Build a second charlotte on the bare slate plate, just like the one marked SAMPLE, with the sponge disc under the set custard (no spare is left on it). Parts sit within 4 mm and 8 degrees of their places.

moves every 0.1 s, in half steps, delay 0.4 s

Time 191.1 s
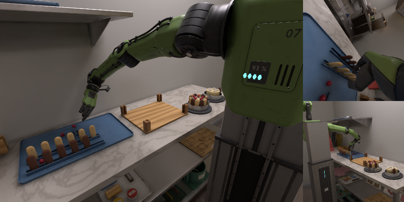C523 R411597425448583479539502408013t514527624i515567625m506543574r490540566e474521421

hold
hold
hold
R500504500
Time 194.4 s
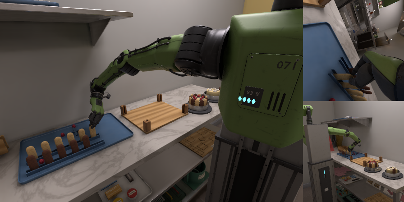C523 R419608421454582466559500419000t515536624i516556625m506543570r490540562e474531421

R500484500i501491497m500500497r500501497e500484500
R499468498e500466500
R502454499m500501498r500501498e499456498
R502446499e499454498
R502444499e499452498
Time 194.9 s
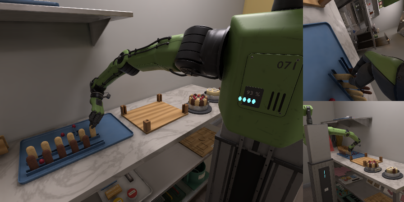C523 R419608421454582466559500420000t515536624i517556625m507544567r490541559e474531421

R502450499e499454498
R502452499e500454500
R503454498e500456500
R503454498e500454500
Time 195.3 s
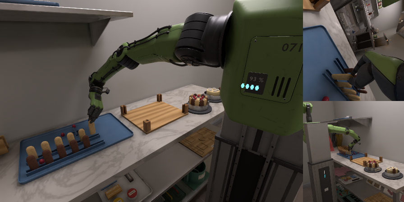C523 R419599422454582466559500420000t515536624i516556625m507544564r490542556e474522421

R502462499e501456502
R502476499e501466502
hold
hold
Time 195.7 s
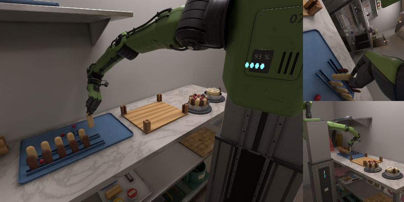C523 R419588422455582465560499420000t515536624i516556625m507545564r490542556e474512421

hold
hold
hold
B499500499
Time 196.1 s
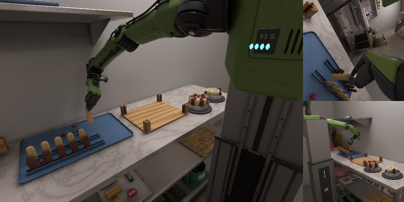C523 R419583421454582466559500420000t515536624i516556625m507545564r490542556e474506421

B496500493
B490500484
B484500474
R505498506 B478501465
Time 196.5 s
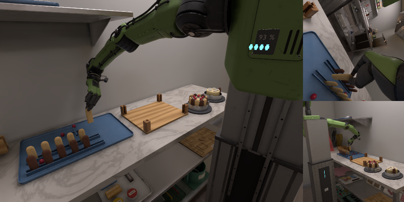C523 R419583421454582466559500420000t515536624i516556625m507545564r490542556e474506421

R505498506 B473501456
B468501449
B463502442
R503498500 B459502434
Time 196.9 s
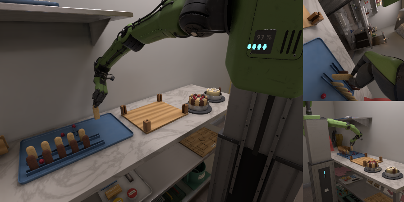C523 R427583433452582469555500416000t515536624i516556625m507545564r490542556e480506428

R505498503 B456503429
B453503424
B451504422
R502498499 B450504420
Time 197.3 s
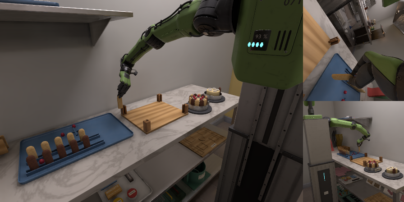C523 R455583465448582477540500408000t515536624i516556625m507545564r490542556e504506450

B450504418
B450504419
B450504420
B451504423
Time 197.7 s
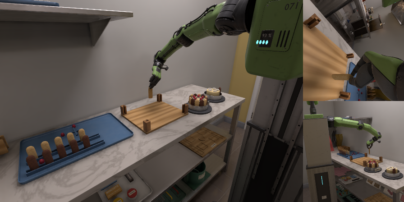C523 R502583503444582490518500402000t515536624i516556625m507545564r490542556e545506475

B454503426
B457503431
R496500498502500499500t501510497i501492498m500500499r500501500 B460503436
R496500498 B464502443
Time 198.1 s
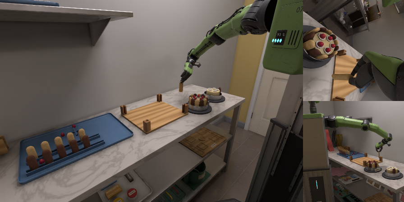C523 R560583529443582503494500400000t515536624i516556625m507545564r490542556e595506491

B469502452
B474502459
R496500498 B480501468
R493500498 B486501477
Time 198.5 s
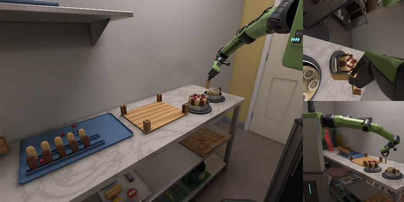C523 R612583539445582515474500404000t515536624i516556625m507545563r490543556e640506495

B492501486
R493498501
hold
hold
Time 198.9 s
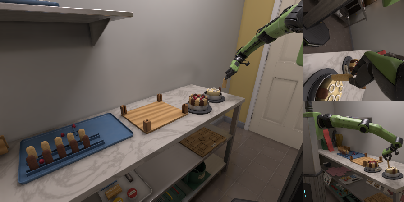C523 R642583540447582521463500407000t515536624i516556626m507545563r490543556e668506493

R499500498
hold
R502500499500500500500
hold
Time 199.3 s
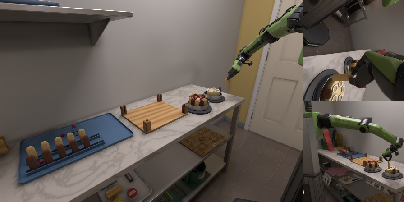C523 R644583540447582522462500408000t515536624i516556626m507545563r490543556e672506493

hold
R494496512500508500500
R492490525500518500500
R486486540498528501500
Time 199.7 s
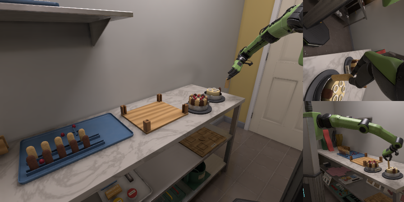C523 R645583540448582522462500408000t515536624i516556626m507545563r490543556e672506493

R480484549498534501500
R478480556498540501500i502490496
R478480559498542504500
R483482552498538504500
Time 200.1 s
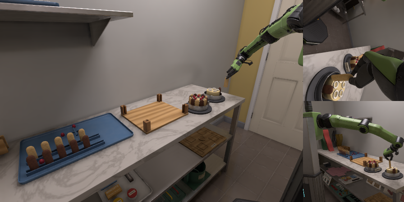C523 R644582544450582526454500411000t515536624i516556626m507545563r490543556e672506493

R487486541498530504500
R490490529500522503500
R494496518501512502500
R498498507500506500500
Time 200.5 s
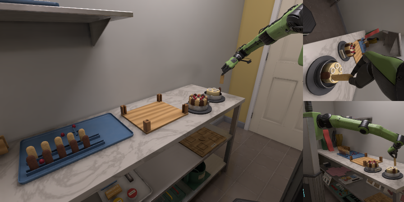C523 R639578556458582538430498428000t515536624i516556625m507545563r490543556e670508493

R500498503
hold
hold
R499502498
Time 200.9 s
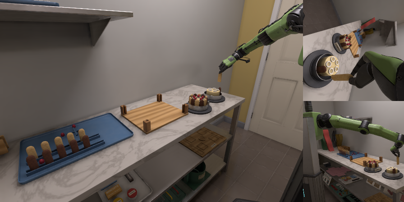C523 R638576562462582543421496439000t515536624i516556625m507545563r490543556e669508493

R499510498e500512500
R500526500e500528500
R500540500e500542500
R500550500e502546499
R500552500e502548499
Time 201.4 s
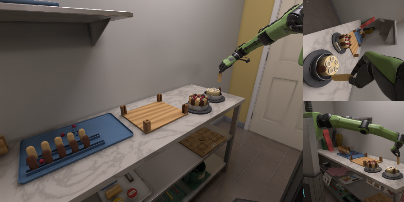C523 R638576562463582543421496439000t515536624i516556625m507545563r490543556e669508493

R500544500e500546500
R500528500e498534501
hold
hold
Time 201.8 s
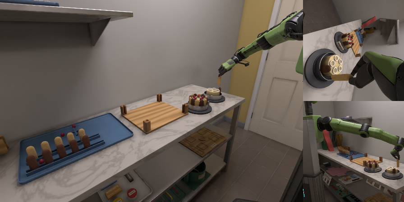C523 R637584562463582543421496439000t515536624i516556625m507545563r490543556e669516493

hold
Rt502509497i501491497
R500502500
R499504498
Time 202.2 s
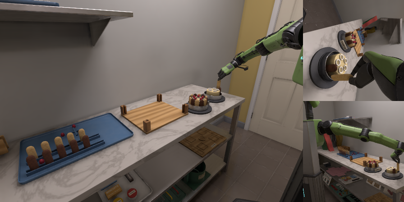C523 R638591562463582543421496439000t515536624i516556625m507545563r490543556e669523493

R493508495498502501500
R489512493
R488512494498502501500
R491510495498502501500
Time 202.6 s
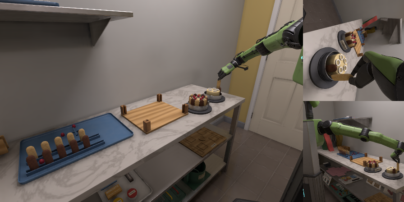C523 R638591562463582543421496439000t515536624i516556625m507545563r490543556e669523493

R493506495
hold
hold
hold
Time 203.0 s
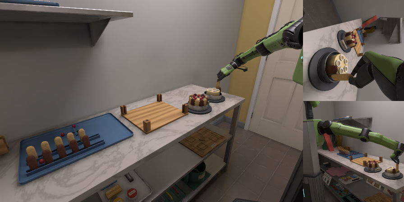C523 R636593561463582543420495440000t515536624i516556625m507545563r490543556e669524493

R500504500e500508500
R500520500e500522500
R500536500e500536500
R500546500e502544499
R500544500e500546500
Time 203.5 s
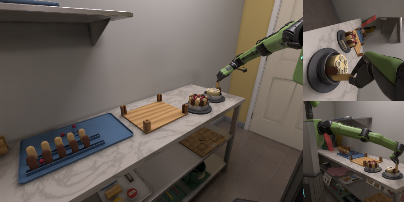C523 R635594560462582542420494440000t515536624i516556625m507545563r490543556e669524493

R500534500e500538500
R500516500e498522501
hold
hold
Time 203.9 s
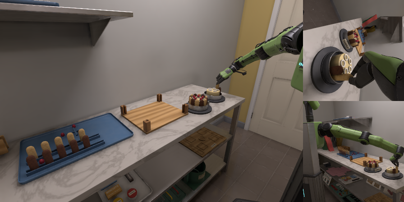C523 R635601560462582543420494441000t515536624i516556625m507545563r490543556e670531493

hold
hold
Rt501508498i501492498
Rt500503499i500497499
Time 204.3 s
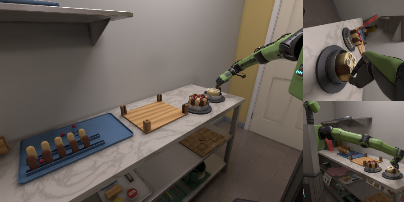C523 R635605560462582542420494440000t515536624i516556625m507545563r490543556e669536493

Rt500499500i500501500
Rt500498500i500502500
Rt500497500i500503500
hold
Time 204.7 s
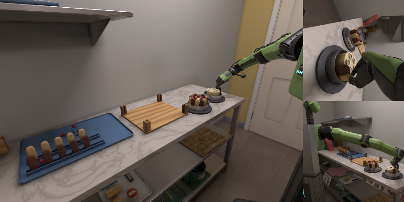C523 R635605560462582542420494440000t515536624i516557626m507545563r490543556e669535493

Ri499503500m500500502r500499501
Rm500498504r500499505
Rm500499507r500497507
Rm500500504r500498507
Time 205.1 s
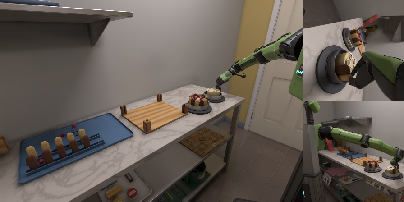C523 R635605560462582542420494440003t515533624i516559626m507545563r490543556e669535493

Rm500500503r500499505
Rm500500502
Rr500500502
Rm500500502
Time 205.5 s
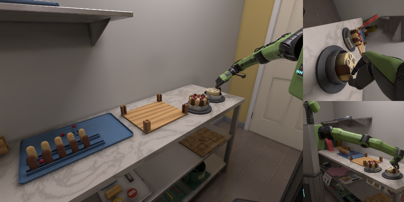C523 R635605560462582542420494440005t515533624i515562626m507543568r490541562e669535493

R500492500m499500502e500494500
R500478500m499500502e500480500
R499468498m500500502e500468500
R499468498m500500502e500470500
R500482497e502482499
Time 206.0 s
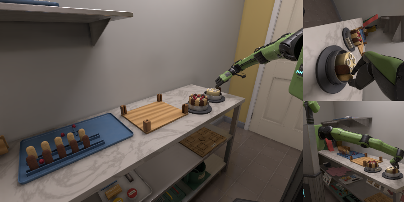C523 R635605560462582542420494440005t515533624i515562626m507543571r490540566e669535493

hold
R500500500
hold
hold
